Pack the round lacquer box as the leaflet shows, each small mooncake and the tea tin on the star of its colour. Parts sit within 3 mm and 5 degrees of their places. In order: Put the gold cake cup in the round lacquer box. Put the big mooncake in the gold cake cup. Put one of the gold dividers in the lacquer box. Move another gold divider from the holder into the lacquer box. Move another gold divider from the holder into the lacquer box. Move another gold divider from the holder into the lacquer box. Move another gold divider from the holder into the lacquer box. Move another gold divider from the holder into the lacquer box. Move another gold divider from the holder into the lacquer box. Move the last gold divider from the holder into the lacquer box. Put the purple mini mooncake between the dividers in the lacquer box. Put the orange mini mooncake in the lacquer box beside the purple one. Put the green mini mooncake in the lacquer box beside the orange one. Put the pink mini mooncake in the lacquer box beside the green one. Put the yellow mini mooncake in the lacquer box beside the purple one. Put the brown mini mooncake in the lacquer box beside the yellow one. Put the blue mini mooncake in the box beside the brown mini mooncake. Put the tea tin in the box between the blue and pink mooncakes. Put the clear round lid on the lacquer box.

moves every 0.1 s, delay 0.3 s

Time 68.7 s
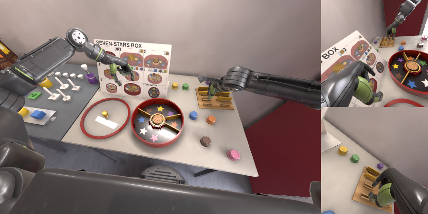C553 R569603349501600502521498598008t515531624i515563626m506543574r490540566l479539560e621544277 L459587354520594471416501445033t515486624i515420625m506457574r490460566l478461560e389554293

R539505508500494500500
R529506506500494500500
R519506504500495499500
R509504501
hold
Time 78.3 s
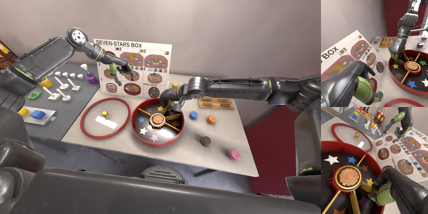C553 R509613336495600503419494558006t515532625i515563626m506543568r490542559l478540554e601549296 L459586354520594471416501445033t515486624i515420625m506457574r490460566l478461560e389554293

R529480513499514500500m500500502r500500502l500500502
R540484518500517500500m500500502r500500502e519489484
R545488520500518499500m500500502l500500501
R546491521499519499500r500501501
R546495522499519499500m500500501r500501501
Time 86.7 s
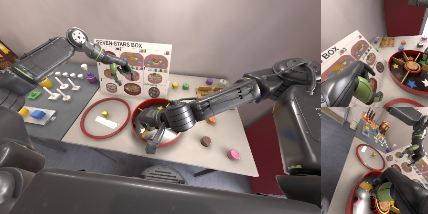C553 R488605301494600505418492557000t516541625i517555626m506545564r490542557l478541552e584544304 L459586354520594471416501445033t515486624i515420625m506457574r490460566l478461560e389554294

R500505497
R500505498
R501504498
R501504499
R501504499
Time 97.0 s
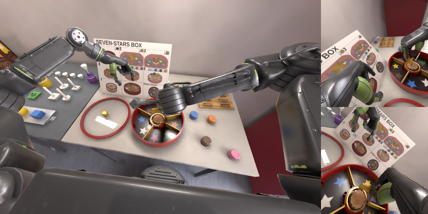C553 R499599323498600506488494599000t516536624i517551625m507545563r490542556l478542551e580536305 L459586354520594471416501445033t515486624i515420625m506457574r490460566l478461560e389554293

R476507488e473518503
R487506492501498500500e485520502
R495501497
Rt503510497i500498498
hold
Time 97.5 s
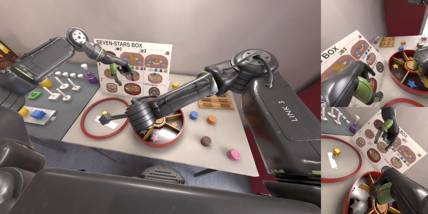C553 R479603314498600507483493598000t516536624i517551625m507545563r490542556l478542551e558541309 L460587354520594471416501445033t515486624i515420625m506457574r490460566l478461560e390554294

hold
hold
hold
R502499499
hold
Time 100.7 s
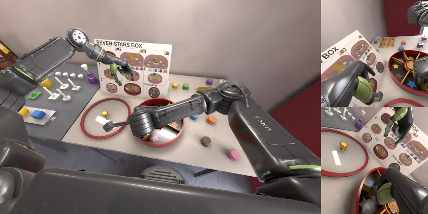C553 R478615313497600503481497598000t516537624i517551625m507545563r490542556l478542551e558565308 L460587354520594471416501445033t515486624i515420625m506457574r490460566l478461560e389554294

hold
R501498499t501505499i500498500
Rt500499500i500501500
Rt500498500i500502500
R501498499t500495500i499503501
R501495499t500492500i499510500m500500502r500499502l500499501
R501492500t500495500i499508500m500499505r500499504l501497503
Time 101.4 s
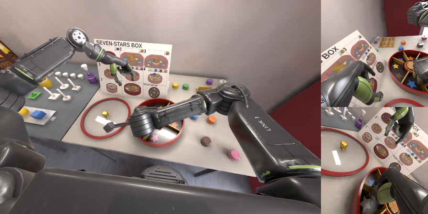C553 R478615313497600503481497598000t516537624i516553626m507545563r490542556l478542551e558566308 L460587354520594471416501445033t515486624i515420625m506457574r490460566l478461560e389554293

R500488500t499501500i499504499m500499504r500499503l500499503
R502485500t499500500i499503499m500499507r500499506l501498503
R510483505500501500500l501499505
R521483512500502500500i500502500m499500505r500499505
R533486520500502500500r500500502e534489498
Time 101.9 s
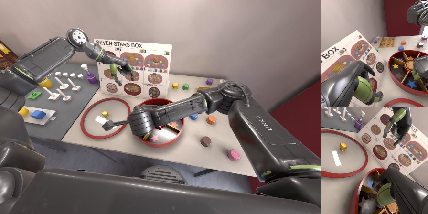C553 R478612314497600503481497598007t516531624i515562626m507544567r490541560l478540554e558564308 L460587354520594471416501445033t515486624i515420625m506457574r490460566l478461560e389554294

R542490526500503500500r500500501e543489495
R545492529499503500500r500500501l500500501
R545494528499503500500
R545495529500503499500
R546496529500503499500m500500501
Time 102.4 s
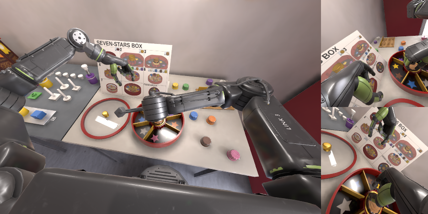C553 R491605322497600503484496599008t515530624i515564626m506543574r490540565l479539559e573559307 L460587354520594471416501445033t515486624i515420625m506457574r490460566l478461560e389554294

R546497529500504500500
R546498529500504500500e534496482
R546498528499503500500e528493483
R546498529500503500500
R546500529500503500500
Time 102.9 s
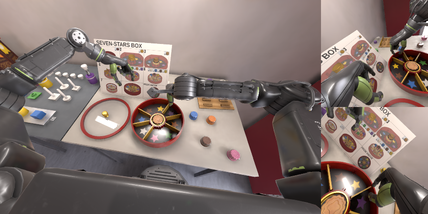C553 R515603339498600502490498599008t515530624i515564626m506543574r490540566l479539560e595558299 L459587354520594471416501445033t515486624i515420625m506457574r490460566l478461560e389554293

R546500529500503499500
R546500529500503500500
R546501529500504500500
R546502528500504500500
R545503528500503499500
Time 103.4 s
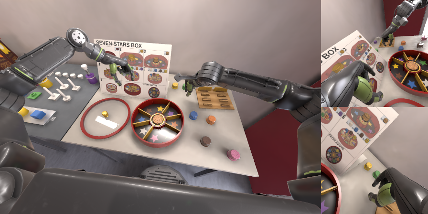C553 R540603355499600501496499600008t515530624i515564626m506543574r490540566l479539560e608556290 L459587354520594471416501445033t515486624i515420625m506457574r490460566l478461560e389554293

R542504526500503499500e503498497
R536505522500503500500
R527505517500503500500
R517507510
R508504504501501500500
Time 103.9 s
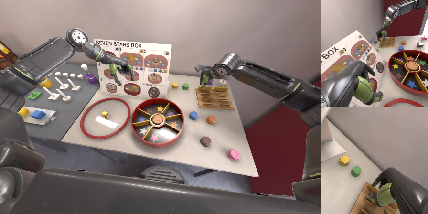C553 R564605371499600500502500600008t515530624i515564626m506543574r490540566l479539560e612556286 L459587354520594471416501445033t515486624i515420625m506457574r490460566l478461560e389554293

hold
hold
hold
hold
hold
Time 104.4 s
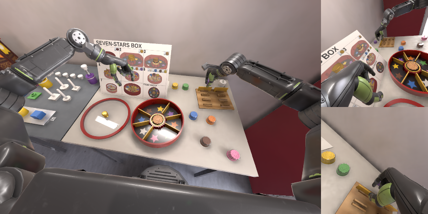C553 R572608377498600501505500600008t515530624i515564626m506543574r490540566l479539560e612557286 L459587354520594471416501445033t515486624i515420625m506457574r490460566l478461560e389554293

R499499499
hold
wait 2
R500505499
R499512498
R500515498499500499500
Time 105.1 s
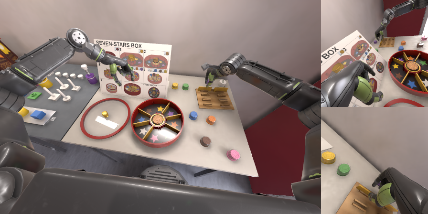C553 R572608377498600501505499600008t515530624i515564626m506543574r490540566l479539560e612557286 L459587354520594471416501445033t515486624i515420625m506457574r490460566l478461560e389554293

R500513499t500504500i500495500
R500510499500500500500
R500506499t500504500i500494500
Rt500504500i501494500
Rt500504500i501494500
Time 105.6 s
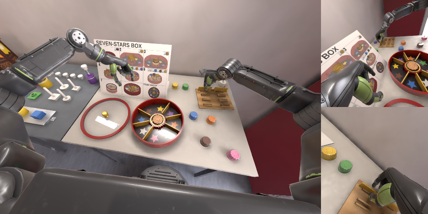C553 R572614376499600500505500600005t515532624i515561626m506543574r490540566l479539560e611560287 L459587354520594471416501445033t515486624i515420625m506457574r490460566l478461560e389554293

Rt500504500i501494499
Rt500504500
Rt500502499
Rt501506498i501493498m500500498r500500498l500501498
Rt501507497i501491497m500500497r500500497l501500497
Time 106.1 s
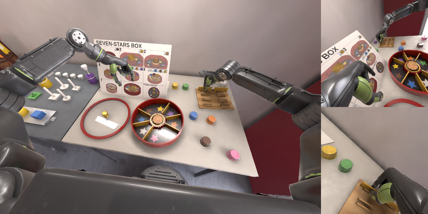C553 R572615376499600500505500600000t515537625i516554626m506543574r490540566l479539560e611561287 L459587354520594471416501445033t515486624i515420625m506457574r490460566l478461560e389554293

R500496499m500500497r500500497l501500497
R500492499t500508497m500500497r500500497l501501497
R500488499m500500497r500500497l501500497
R500484498500499500500m500500497r500500497l500500498
R494481495501494500500t501507498m500500497r500500497l500500498
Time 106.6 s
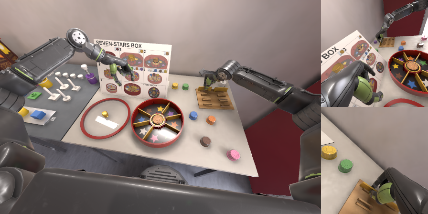C553 R572614376499600500505500600000t515538624i516552626m506543571r490540563l479539557e611561287 L459587354520594471416501445033t515486624i515420625m506457574r490460566l478461560e389554293

R486480492501487500500
R474481486501480500500m500500497r500501498l500501498e502491500
R465483481501476500500
R459487478501475500500
R457490478500475501500m500501498r500501499l500501499
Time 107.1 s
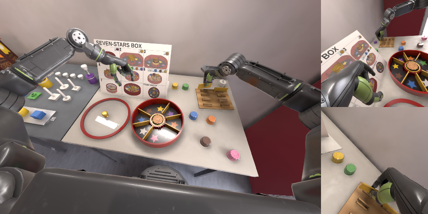C553 R567606374499600501491499600000t515538624i516552626m506543567r490540559l479540553e613558286 L459587354520594471416501445033t515486624i515420625m506457574r490460566l478461560e389554293

R456493477500474501500
R457495477501474501500
R457496477501474501500r499501499
R457496477500474501500e488500511
R457497478500475501500
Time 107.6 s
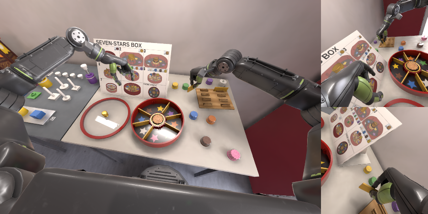C553 R545599363498600503446497584000t515538624i516552626m506544564r490541557l478541552e612555287 L459586354520594471416501445033t515486624i515420625m506457574r490460566l478461560e389554293

R457498478501475501500
R457499477501474502500
R457500477500474502500
R457502477500474501500
R458503478500475501500
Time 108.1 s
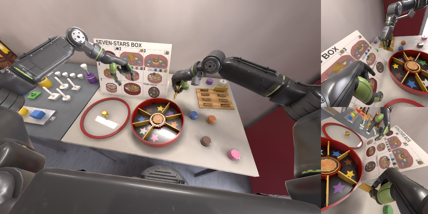C553 R521598351495600503413494549000t515538624i516552626m506544564r490542557l478541551e605556293 L459586354520594471416501445033t515486624i515420625m506457574r490460566l478461560e389554293

R463504480500475502500
R469505484500475502500e471508512
R478506488500478501500
R487507492500484501500
R494505495500491501500
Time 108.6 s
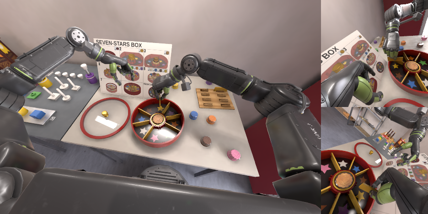C553 R498600339492600500400492503000t515538624i516552626m506544564r490542557l478541551e591562301 L459586354520594471416501445033t515486624i515420625m506457574r490460566l478461560e389554293

hold
hold
hold
hold
hold
hold
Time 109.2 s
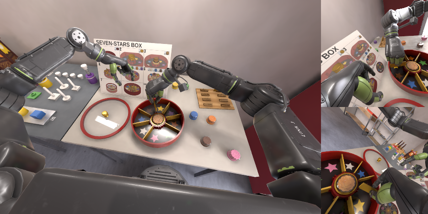C553 R493603336490600498402490482000t515538624i516552626m506544564r490542557l478541551e582565304 L459586354520594471416501445033t515486624i515420625m506457574r490460566l478461560e389554293

R502499500
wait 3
R501499499500501501500
R501499499500503502500
R501500500499504502500
R501503500
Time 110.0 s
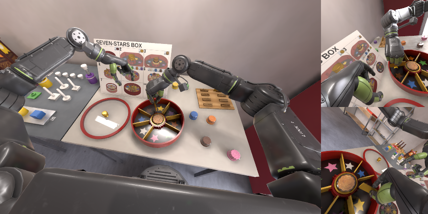C553 R493603337490600498402490483000t515538624i516552626m506544564r490542557l478541551e582565303 L459586354520594471416501445033t515486624i515420625m506457574r490460566l478461560e389554293

R500504500t502508498
R500504500
R501504500
R501505500
R501505499
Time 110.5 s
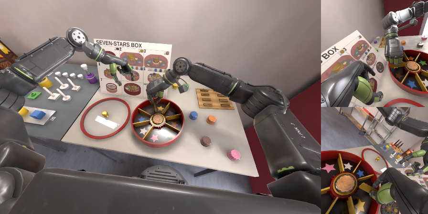C553 R493605337488599498402488487000t515538624i516552626m506544564r490542557l478541551e583566303 L459586354520594471416501445033t515486624i515420625m506457574r490460566l478461560e389554293

R500504499
R501504499
R501504498
R501504498
R501504499
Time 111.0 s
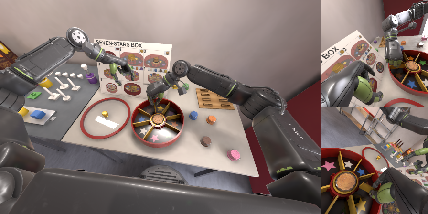C553 R493608338488599498402488487000t515538624i516553626m506544564r490542557l478541551e583568303 L459586354520594471416501445033t515486624i515420625m506457574r490460566l478461560e389554293

R501504499
R501504498
R501504498
R501498499
hold
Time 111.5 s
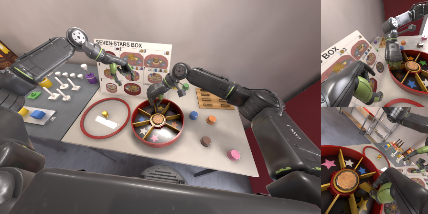C553 R493610338488599498402488487000t515538624i516552626m506544564r490542557l478541551e583569302 L459586354520594471416501445033t515486624i515420625m506457574r490460566l478461560e389554293

hold
hold
hold
hold
R500491498
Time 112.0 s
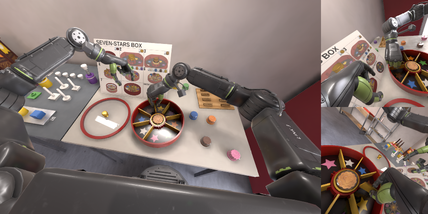C553 R493610338488599498402488487000t515538624i516552626m506544564r490542557l478541551e583570302 L459586354520594471416501445033t515486624i515420625m506457574r490460566l478461560e389554293

R500484498
R501487499
hold
R501498499
hold
hold
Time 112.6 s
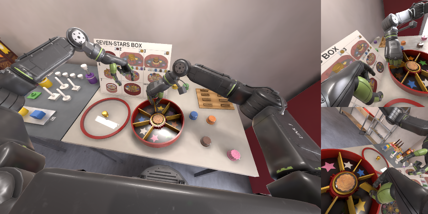C553 R493606338488599498402488487000t515538624i516552626m506544564r490542557l478541551e583568303 L459586354520594471416501445033t515486624i515420625m506457574r490460566l478461560e389554293

hold
R501500498504499501500
R501501497510498503500
R502502497511498503500
R501502498
R501503499501500501500
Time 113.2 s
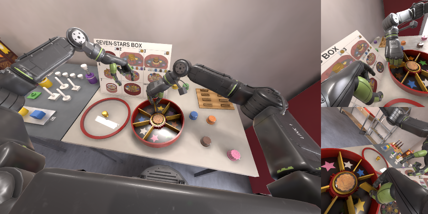C553 R493606338487599502402488485000t515538624i516552626m506544564r490542557l478541551e584568302 L459586354520594471416501445033t515486624i515420625m506457574r490460566l478461560e389554293

R500505499
R501505499
R501504499
R501504499
R501504498
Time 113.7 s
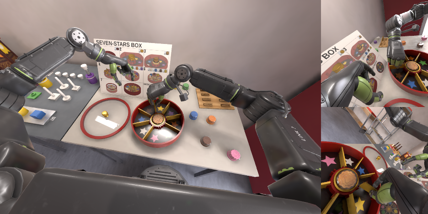C553 R493608338485598509402486483000t515538624i516552626m506544564r490542557l478541551e586570301 L459586354520594471416501445033t515486624i515420625m506457574r490460566l478461560e389554293

R501504498
R501504499
R500504499
R500504499
R501504499
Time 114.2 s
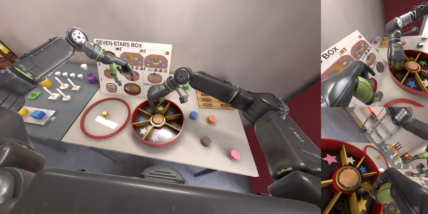C553 R493611337485598509402486483000t515538624i516552626m506544564r490542557l478541551e586572300 L459586354520594471416501445033t515486624i515420625m506457574r490460566l478461560e389554293

R501505499
R501505499
R501504499
R501503499
hold
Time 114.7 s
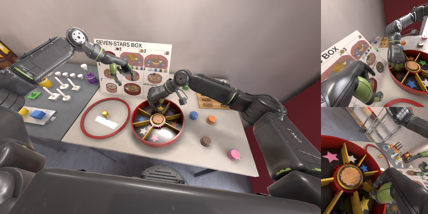C553 R493614338485598509402486483000t515538624i516552626m506544564r490542557l478541551e586573300 L459586354520594471416501445033t515486624i515420625m506457574r490460566l478461560e389554293

hold
R501499499
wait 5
R500499499t501504499i500497499
R500498499t500499500i500499500
Rt500498500i500502500
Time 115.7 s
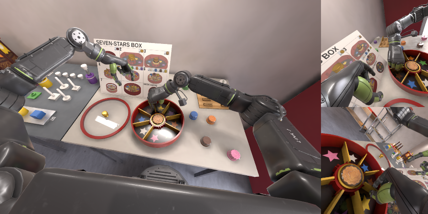C553 R493615338485598509402486483000t515538624i516553626m506544564r490542557l478541551e586574300 L459586354520594471416501445033t515486624i515420625m506457574r490460566l478461560e389554293

Rt500496500i499504500
R501496499t500496500i499505500
R501492499
R501487499t500499500i499504500m500500502r500498503l500499502
R502483499500501500500t500498500i499506500m500499507r500498506l501498505
R510481502500506500500l500499504
R520480506500512499500t500498500m500500503
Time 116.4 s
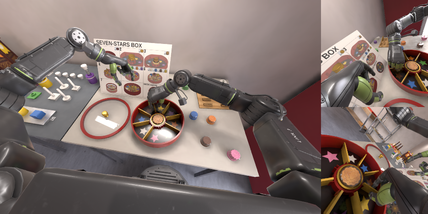C553 R493614338485598509402486483003t515533624i516557626m506544564r490542557l478541551e586573300 L459586354520594471416501445033t515486624i515420625m506457574r490460566l478461560e389554293

R534481511499517499500m500500502r500500502l500500502
R544485514498521499500m500500502r500500502
R549489516498523499500e533486483
R550491517499523499500m500500502r500500502l501500502
R550493517498523499500m500500502
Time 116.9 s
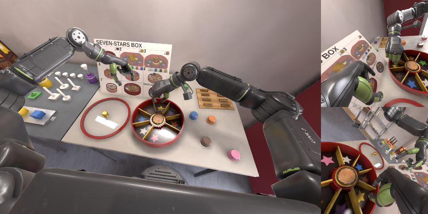C553 R501604341488599510401488499007t515531624i515563626m506544570r490540563l478540556e594568298 L459586354520594471416501445033t515486624i515420625m506457574r490460566l478461560e389554293

R550495517498523499500m500500502
R551496517498523499500l500500501
R551496517498523499500
R551497517498522499500
R551498518498522499500e513492487
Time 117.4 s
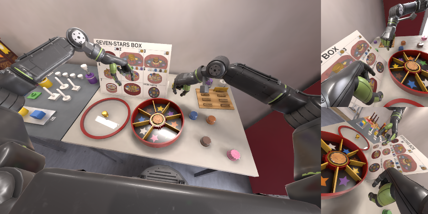C553 R528600350494599510410490542008t515531624i515563626m506543574r490540566l479539559e610562288 L459586354520594471416501445033t515486624i515420625m506457574r490460566l478461560e389554293

R550500518498523499500e511493488
R550500518498523500500e508495491
R551502517498523500500
R551502517498523500500
R551503517498523500500
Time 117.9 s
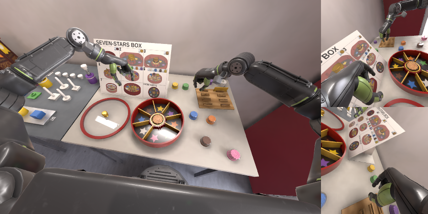C553 R556600361499600507436494576008t515531624i515563626m506543574r490540566l478539560e618559280 L459586354520594471416501445033t515486624i515420625m506457574r490460566l478461560e389554293

R549505517499523500500
R545507515499523500500
R539508513499522501500
R528510509499519501500e497500504
R516510505500514500500e497499505
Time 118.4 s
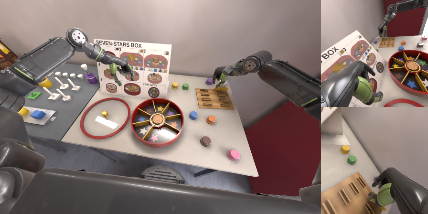C553 R583602370500600503474497597008t515531624i515563626m506543574r490540566l478539560e621559277 L459586354520594471416501445033t515486624i515420625m506457574r490460566l478461560e389554293

R507505502500508500500
R502501500
hold
hold
hold
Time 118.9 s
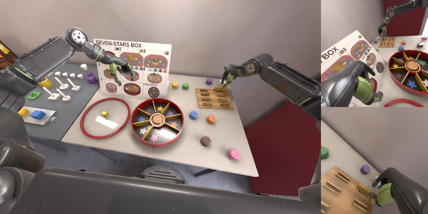C553 R597607375498600501505500600008t515531624i515563626m506543574r490540566l478539560e620559278 L459586354520594471416501445033t515486624i515420625m506457574r490460566l478461560e389554293

R499499499
R498499499
hold
hold
hold
R501505498
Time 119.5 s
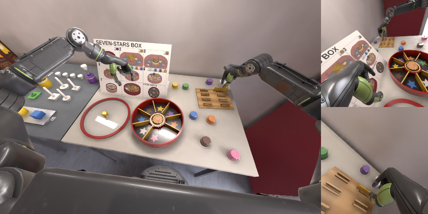C553 R596607375499600501505500600008t515531624i515563626m506543574r490540566l478539560e619559278 L459586354520594471416501445033t515486624i515420625m506457574r490460566l478461560e389554293

R501512498
R501515498
R500513499t500505500i501494500
R500509499
R500506499t500505500i501493500
Rt500504500i500493500
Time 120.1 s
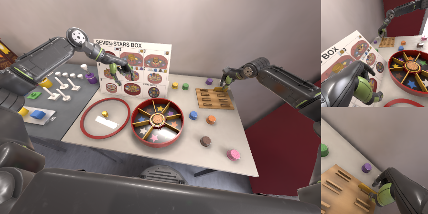C553 R597612375499600500505500600008t515531624i515563626m506543574r490540566l478539560e619561278 L459586354520594471416501445033t515486624i515420625m506457574r490460566l478461560e389554293

Rt500504500i501493499
Rt500504500
Rt500502499
Rt501506498i501493498m500500499r500500499l501500499
Rt501508497i501490497m500500497r500500497l501500497
